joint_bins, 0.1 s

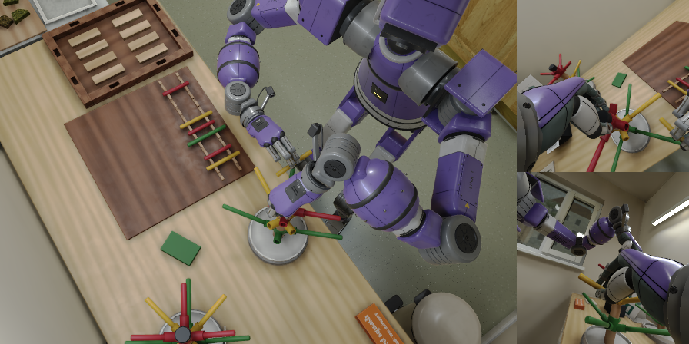R joints 33 51 -32 123 138 -34 -70, 355 -18 177, 1 87 -50, 31 47 83, 6, tips 15 37 124, 23 58 126, 6 58 125, -10 42 56. L joints 107 36 -63 113 72 -98 56, 471 63 258, -17 1 -99, -95 26 17, 22, tips 15 -25 124, 23 -61 124, 6 -64 124, -10 -42 56. Torso joints 458. Base. Camera 817 237 1266, -32 -25 -92, -72 69 6

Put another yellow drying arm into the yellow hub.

129 115 120 127 123 139 127 0 128 128 128 128 128 128 128 128 128 128 128 128 128 128 128 128 128 128 128 20 128 128 128 128 128 128 128 128 128 128 128 128 128 128 128 128
